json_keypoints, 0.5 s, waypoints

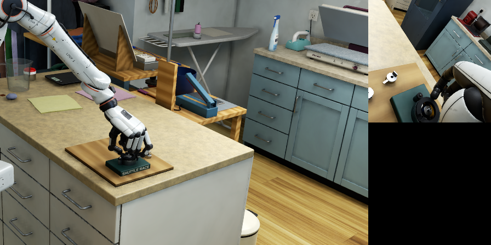R 524 -321 56, -1 2 -100, 17 -99 -2, 30, tips 22 31 157, 24 101 157, 9 64 89, -14 61 80, -31 59 73. Base. Camera -928 -1169 862, 85 38 -36, 44 -89 10
{"arm": {"points": [525.3, -323.2, 176.0, 519.8, -296.5, 56.4, 528.4, -346.2, 55.6], "thumb": [22.0, 30.7, 156.9], "index": [23.8, 100.5, 157.2], "middle": [8.7, 64.3, 88.8], "ring": [-14.0, 60.8, 79.7], "little": [-31.2, 59.3, 72.6]}, "base": [0.0, 0.0, 0.000]}

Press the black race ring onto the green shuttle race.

{"arm": {"points": [525.3, -323.3, 177.2, 519.6, -294.7, 57.6, 528.7, -348.3, 56.7], "thumb": [19.7, 28.1, 162.5], "index": [22.4, 104.9, 165.5], "middle": [8.8, 63.3, 96.8], "ring": [-14.0, 58.8, 85.6], "little": [-31.2, 59.3, 76.6]}, "base": [-0.1, 0.1, 0.000]}
